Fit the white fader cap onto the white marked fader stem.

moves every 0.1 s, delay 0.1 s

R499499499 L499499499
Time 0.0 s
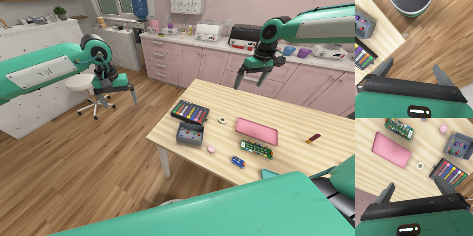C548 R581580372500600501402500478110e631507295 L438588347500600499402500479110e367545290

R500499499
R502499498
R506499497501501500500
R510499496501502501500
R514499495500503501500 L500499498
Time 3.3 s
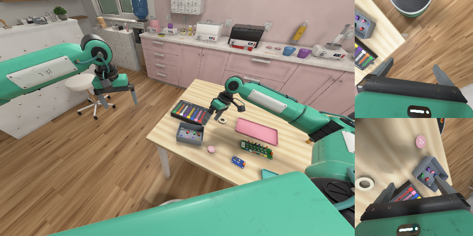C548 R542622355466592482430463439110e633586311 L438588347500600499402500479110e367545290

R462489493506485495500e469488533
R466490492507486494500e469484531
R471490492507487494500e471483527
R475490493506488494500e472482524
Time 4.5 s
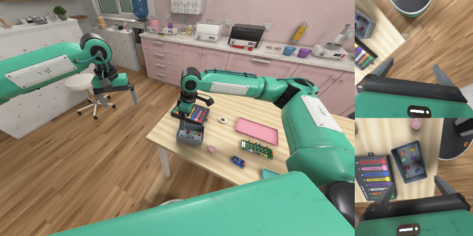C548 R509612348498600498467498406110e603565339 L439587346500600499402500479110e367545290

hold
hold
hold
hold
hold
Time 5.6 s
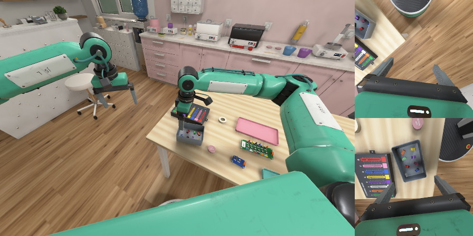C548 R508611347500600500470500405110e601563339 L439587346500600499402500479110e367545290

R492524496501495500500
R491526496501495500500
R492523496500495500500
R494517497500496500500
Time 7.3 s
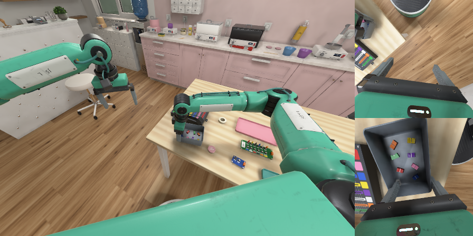C548 R503639347499600501477501403083e597577339 L439588346500600499402500479110e367545290

hold
hold
hold
R501500498500500500497
R501501496
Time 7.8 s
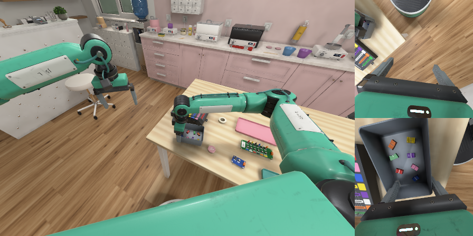C548 R503641347500600501477501403083e597578339 L439588346500600499402500479110e367545290

R501501496500500500497
R501501496
R502501496499500500497
R502500495
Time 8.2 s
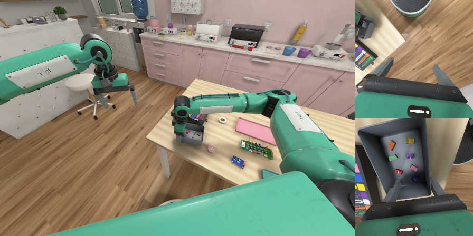C548 R504641346500600502477502403077e597578339 L439588346500600499402500479110e367545290

R502501495499500500497
R501501496
R501501496500500500497
R501501496
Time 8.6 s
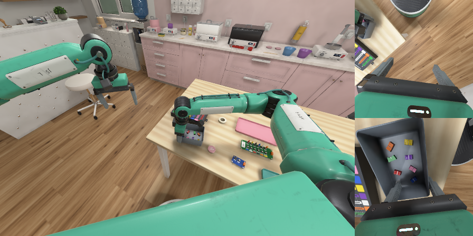C548 R504641345499600502478502403071e597578339 L439588346500600499402500479110e367545290

R501500496499500500497
R502500496
R501501497499501500497
R501501498
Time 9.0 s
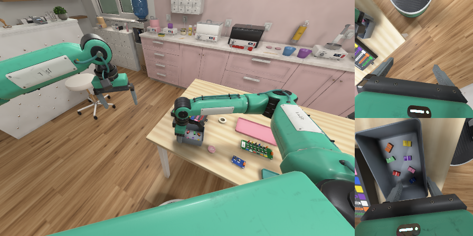C548 R504641344500600502478502403065e598578339 L439588346500600499402500479110e367545290

R501501498499500500497
hold
R500501499500500500497
R500498499
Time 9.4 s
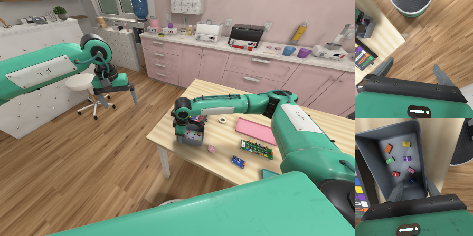C548 R504641343500600502477501403060e598578339 L439588347500600499402500479110e367545290

R500487499
R501474499
R501468501
R502472504
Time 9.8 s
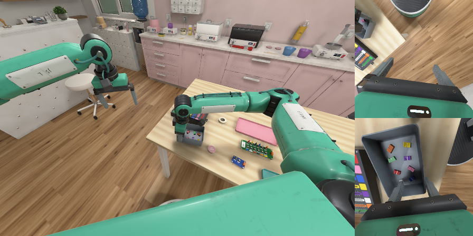C548 R504637343500600502477502403057e598576339 L438588346500600499402500479110e367545290

R502483511
R504494516
R503498511
hold
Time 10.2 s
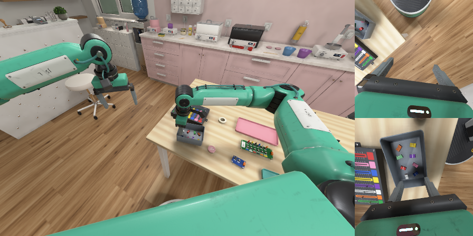C548 R505628347500600502477502403057e599572340 L439588346500600499402500479110e367545290

R500499499500500500500
hold
hold
hold
R500501502500500500463
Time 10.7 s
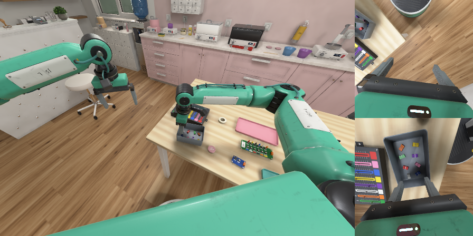C548 R506628349500600501477501403057e599572339 L439588346500600499402500479110e367545290

R500503505
R501505506
R501505506
R501504506500499500500
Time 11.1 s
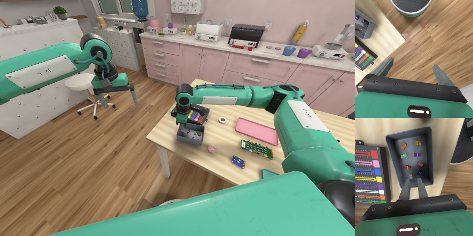C548 R506629351500600501477501403020e599573339 L439588346500600499402500479110e367545290

R501505505
R501511503e499502500
R500517502
R500519501
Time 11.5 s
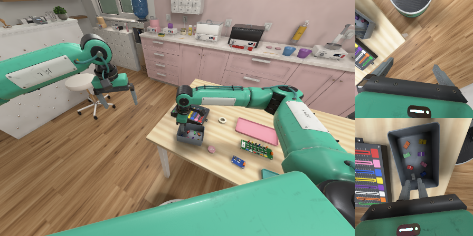C548 R506633353500600501478501402020e599574339 L439588346500600499402500479110e367545290

R500519500
R501517500
R501514499
R500507499
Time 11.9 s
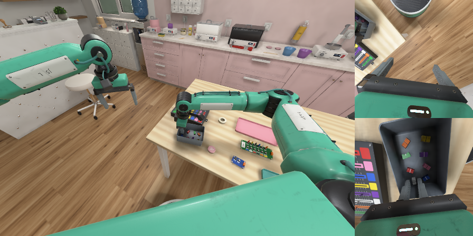C548 R506642354500600501478501402020e598577339 L439588346500600499402500479110e367545290

hold
hold
hold
R501499499500500500480
hold
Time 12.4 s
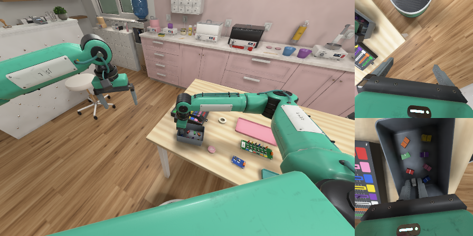C548 R506643354500600501478501402020e598579339 L439588346500600499402500479110e367545290

hold
hold
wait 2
R500490499500504500500
R500480498500509500500
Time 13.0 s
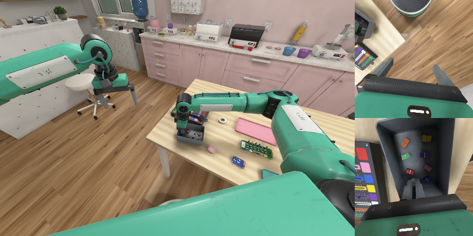C548 R506643354500600501478501402010e598579339 L439588346500600499402500479110e367545290

R501472497500513500500
R502470497500516500500
R502472500500518500500
R501478503500518500500e499490502
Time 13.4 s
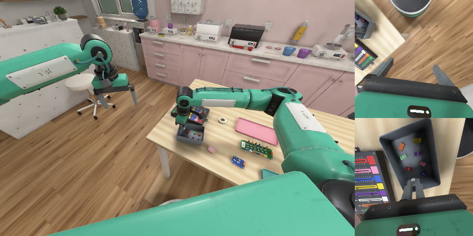C548 R507633353500600501461501408009e599575339 L439588346500600499402500479110e367545290

R501487509500518500500e498492502
R502494513500518500500
R502498515500518500500
R502499516500518500500
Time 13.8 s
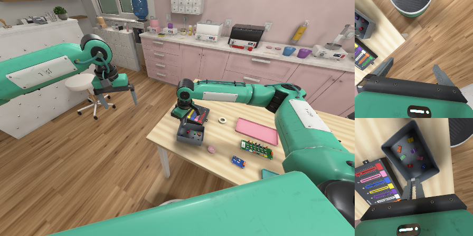C548 R507627357500600501438500422009e599572339 L439588346500600499402500479110e367545290

R502498516501518500500
R502498516501518500500
R502498516500518500500
R502498515500518500500
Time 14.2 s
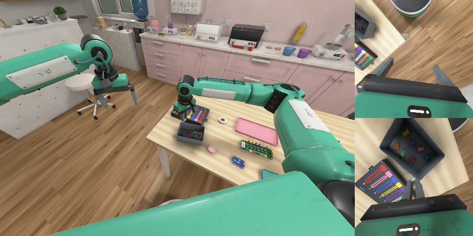C548 R508626364500600501419500441009e599572339 L439588346500600499402500479110e367545290

R502498515501518500500
R502498516501518500500
R502498516500518500500
R502498516500518500500e496498502
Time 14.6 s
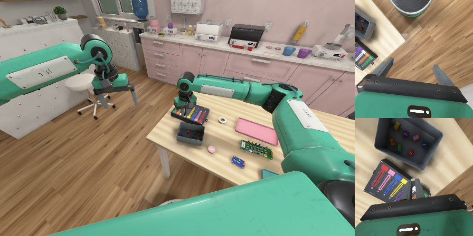C548 R509626371500600501406500465009e597573340 L439588346500600499402500479110e367545290

R502498516501518500500
R502498516501518500500
R502498515500518500500
R502498515500518500500
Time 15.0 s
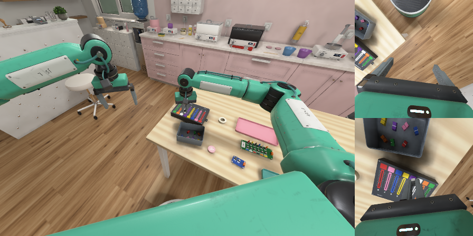C548 R509625378500600501400500492009e596572341 L439588346500600499402500479110e367545290

R502498516500518500500
R502499516501518500500
R502499517501518500500
R502500517501518500500
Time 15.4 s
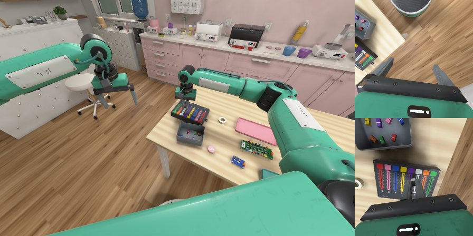C548 R510625385500600501402500519009e593572341 L439588346500600499402500479110e367545289

R502500518500518501500e491500503
R502501516500516501500e492498503
R502500510501510500500
hold
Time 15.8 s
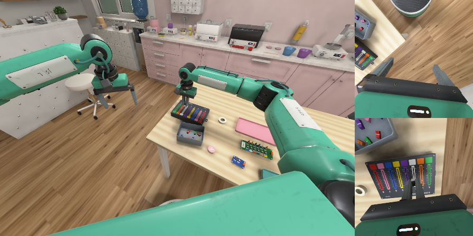C548 R511626393499600501410499543009e590572342 L439588346500600499402500479110e367545289

hold
hold
R500499499
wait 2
R500506497499500500500
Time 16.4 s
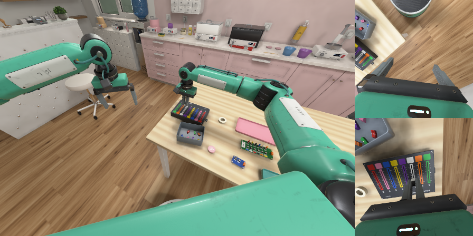C548 R511626394500600502411499546009e590572343 L439588346500600499402500479110e367545289

R499513495
R499515496
R500510498
R500505498
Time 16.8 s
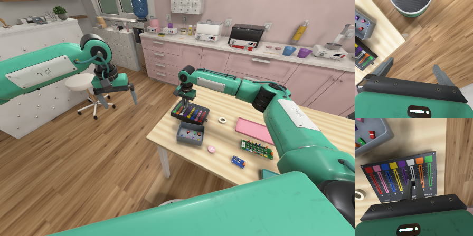C548 R511630393500600501411500546009e590574342 L439588346500600499402500479110e367545289

hold
R500499499
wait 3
R500500499
R500501499
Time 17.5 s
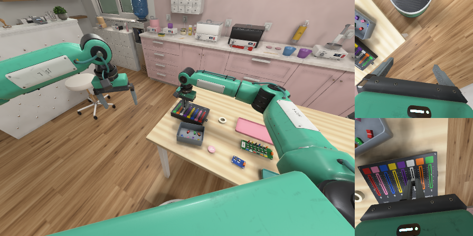C548 R511632393500600501411500546009e590575342 L439588346500600499402500479110e367545289

R500502499
R500502499
R500503499
R500505499
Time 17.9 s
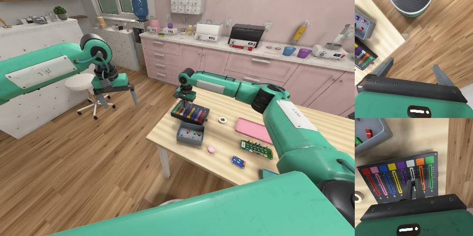C548 R511633393500600501411500546009e590575342 L439588346500600499402500479110e367545290

R500506499
R500507499
R500508499
R500509499
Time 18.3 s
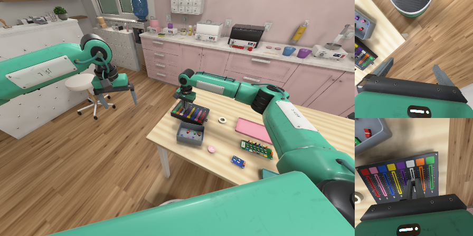C548 R511634393500600501411499546009e590576342 L438588347500600499402500479110e367545290

R500509499
R500508499
R500509499
R500510499
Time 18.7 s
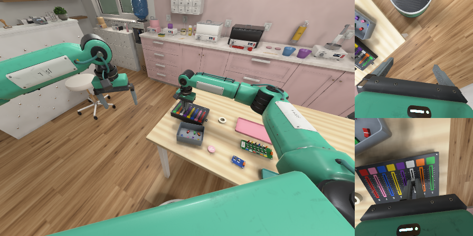C548 R510634394500600501411499546010e589577343 L438588347500600499402500479110e367545290

hold
R500500500
hold
hold
hold
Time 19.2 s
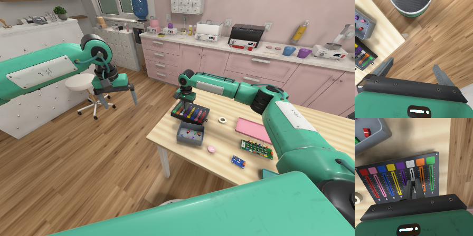C548 R511634393500600500411500546009e589576342 L438588347500600499402500479110e367545290

hold
hold
R499499498
hold
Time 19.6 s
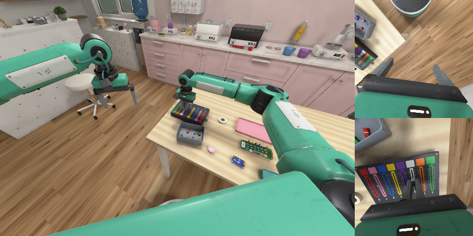C548 R511634393500600500411500546009e589576342 L438588346500600499402500479110e367545290

hold
R500498499
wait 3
R500498499500500500510
R500498499500500500507
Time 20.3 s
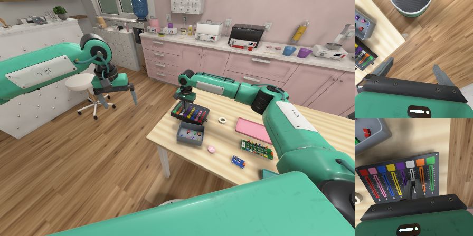C548 R511634393500600500411500546010e590576342 L439588346500600499402500479110e367545289

hold
hold
hold
hold
R500491499
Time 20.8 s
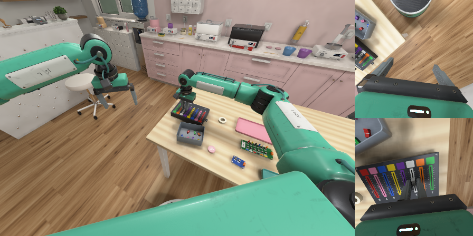C548 R511634393500600500411500546016e590576342 L439588346500600499402500479110e367545289

R500482499
R500475499
R500473499
R500467499
